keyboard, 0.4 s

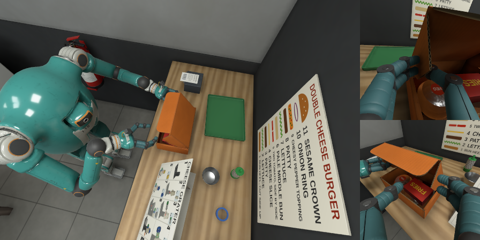R -117 748 323, 84 34 43, 46 -3 -89, 62, tips 0 -40 146, 12 39 147, -12 39 147. L 15 825 554, 88 10 -46, -46 -8 -89, 0, tips 0 7 145, 12 -7 146, -12 -8 146. Base. Camera 959, 2 89 46, 100 -3 0

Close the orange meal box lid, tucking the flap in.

R> d43 r48 w26 k8 q22 j8
